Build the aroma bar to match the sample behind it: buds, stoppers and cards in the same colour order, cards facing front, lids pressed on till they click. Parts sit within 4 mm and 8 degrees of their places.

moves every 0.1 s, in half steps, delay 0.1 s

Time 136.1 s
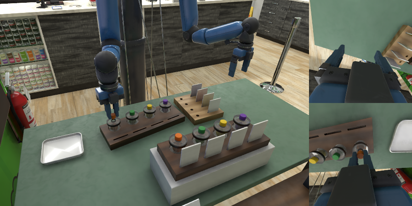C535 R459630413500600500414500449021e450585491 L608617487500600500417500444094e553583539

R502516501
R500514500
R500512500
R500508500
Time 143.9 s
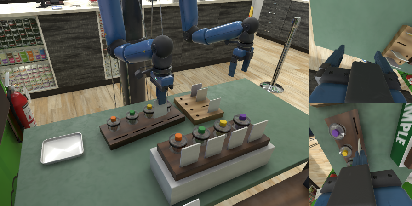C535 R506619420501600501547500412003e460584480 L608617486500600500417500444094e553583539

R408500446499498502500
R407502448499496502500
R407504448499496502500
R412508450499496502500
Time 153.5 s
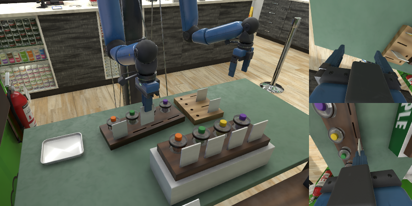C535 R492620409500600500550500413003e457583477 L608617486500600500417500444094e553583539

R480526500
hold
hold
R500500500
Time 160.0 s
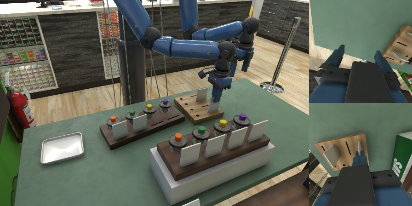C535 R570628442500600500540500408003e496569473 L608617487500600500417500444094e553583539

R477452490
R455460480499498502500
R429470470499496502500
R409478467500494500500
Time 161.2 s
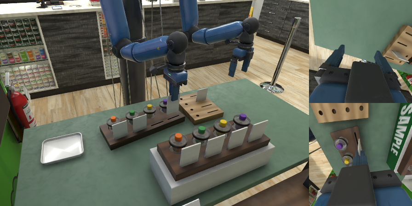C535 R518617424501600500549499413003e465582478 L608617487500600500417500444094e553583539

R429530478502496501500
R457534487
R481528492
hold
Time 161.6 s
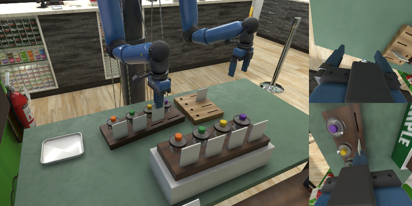C535 R505624420500600501551500414003e458584481 L608617487500600500417500444094e553583539

R500502500
hold
hold
R500508500
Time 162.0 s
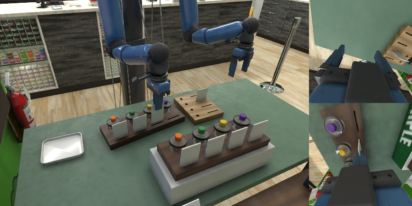C535 R505625420500600500551500414003e458584482 L608617487500600500417500444094e553583539

R501518498
R501522498
R500524500
R499524502498500499500
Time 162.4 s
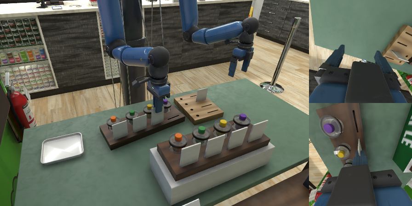C535 R505629420500600500551500414003e457584482 L608617487500600500417500444094e553583539

R500520500
hold
R500502500
hold
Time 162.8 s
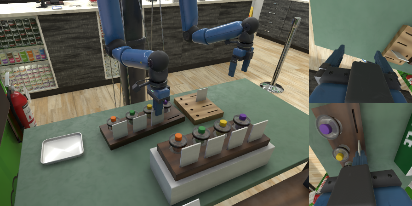C535 R505632420500600500551500414003e457584483 L608617487500600500417500444094e553583539

hold
R500502500500500500519
hold
hold
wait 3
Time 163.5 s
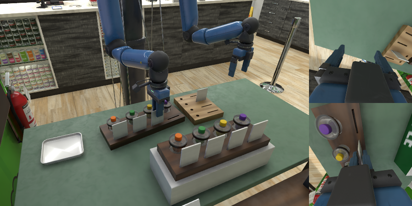C535 R505632420500600500551500414022e457584483 L608617487500600500417500444094e553583539

R499488502
R499470502
R503458502
R512454507
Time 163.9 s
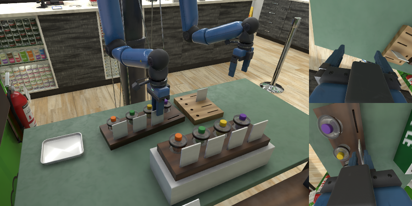C535 R505628420500600500551499414022e457584482 L608617487500600500417500444094e553583539

R530460521502502501500
R550468536502504501500
R568476553500504500500
R576484565500504500500
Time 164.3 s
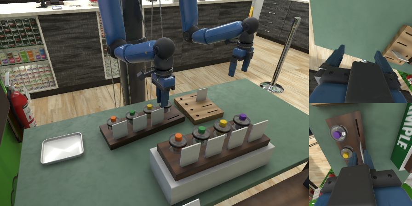C535 R513620426500600500549500413022e461584481 L608617486500600500417500444094e553583539

R580490570500506500500
R583496569
R583500569501504498500
R582502571501506498500
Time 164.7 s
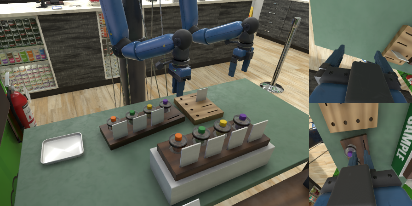C535 R529618439500600499546499411022e465583482 L608617487500600500417500444094e553583539

R582504571501506498500
R584506571501506498500
R581512565
R574518558501504498500
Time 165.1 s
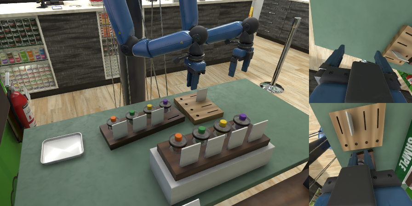C535 R549619456500600499542499409022e477580483 L608617486500600500417500444094e553583539

R558522545
R539526528500502500500
R522522514
R506512505501502498500
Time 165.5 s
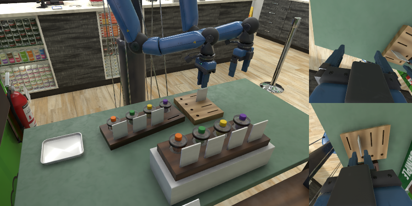C535 R559624465499600499541500409022e483578484 L608617487500600500417500444094e553583539

R500502500
hold
hold
R501518498
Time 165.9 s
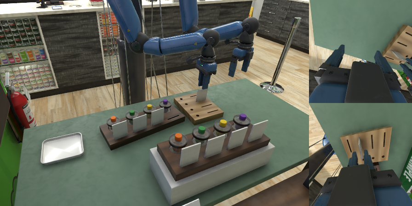C535 R560625465500600500540500408022e483578484 L608617486500600500417500444094e553583539

R501536498
R501538498
R500528500
R500516500
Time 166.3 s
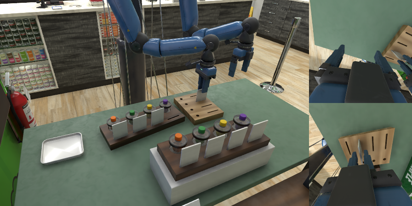C535 R561631465500600500540500408022e483578484 L608617487500600500417500444094e553583539

hold
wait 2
R498500499500500500478
hold
R500498500
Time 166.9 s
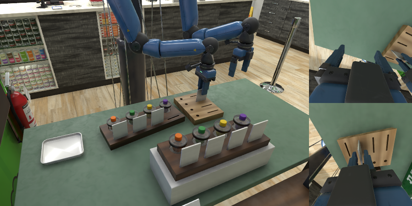C535 R561633465500600500540500408022e483578484 L608617487500600500417500444094e553583539

hold
hold
hold
R500490500
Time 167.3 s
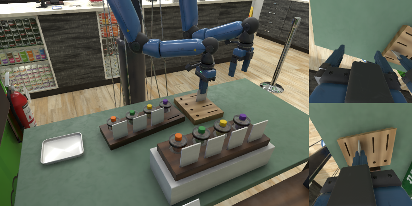C535 R561633465500600500540500408003e483578484 L608617487500600500417500444094e553583539

R500472500
R498458499
R497452498
R487454490
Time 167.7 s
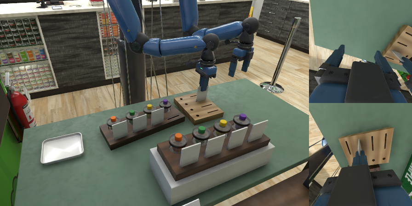C535 R561628465500600500540500408003e483578484 L608617487500600500417500444094e553583539

R473460476500498500500
R455470460500496500500
R439480445500494500500
R428488436499492502500
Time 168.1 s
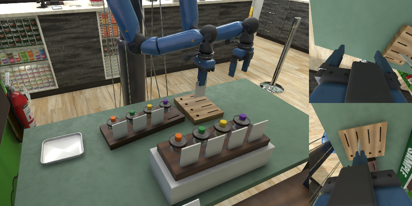C535 R553619458501600500542500409003e478580482 L608617487500600500417500444094e553583539

R423496433500492503500
R424502431499494502500
R424508431499494502500
R429512435500494500500
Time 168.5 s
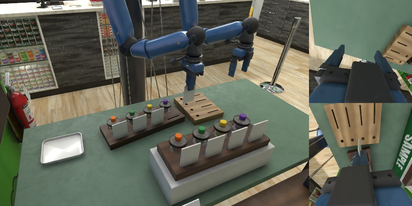C535 R539618445500600500546500411003e471582481 L608617486500600500417500444094e553583539

R436518442500494500500
R450524454499494502500
R468528470
R484522485
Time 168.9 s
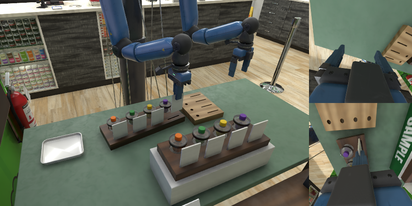C535 R525622432500600500550500413003e464583480 L608617487500600500417500444094e553583539

hold
hold
hold
hold
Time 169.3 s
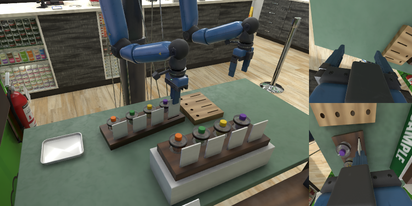C535 R523625430500600500550500414003e463583481 L608617487500600500417500444094e553583539

R500510500
R500518500
R500522500
R500524500
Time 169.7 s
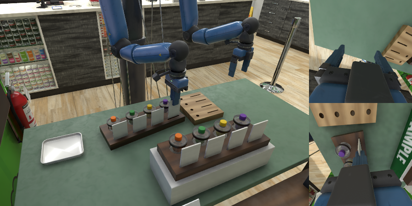C535 R523627430500600500550500414003e463583481 L608617487500600500417500444094e553583539

R499524502
R500520500
R500510500
hold
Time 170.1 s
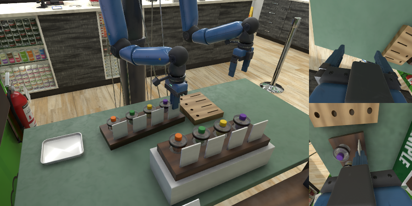C535 R523632430500600500550500414003e463583481 L608617487500600500417500444094e553583539

hold
R500504500500500500519
hold
hold
hold
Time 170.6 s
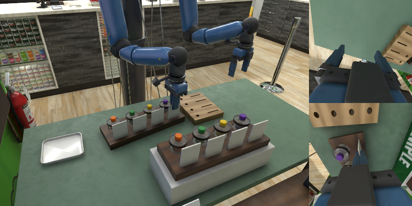C535 R523632430500600500550500414009e462583481 L608617487500600500417500444094e553583539

hold
hold
R499494502
R499480502
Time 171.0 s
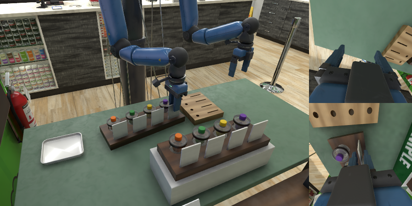C535 R523632430500600500550500414022e462583482 L608617487500600500417500444094e553583539

R500466500
R499458504
R493460512
R484468528
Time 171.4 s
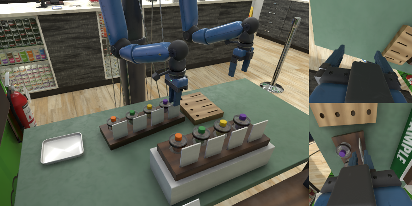C535 R523625431500600500550500414022e463583481 L608617486500600500417500444094e553583539

R473478545
R461488563
R454496578
R451502586
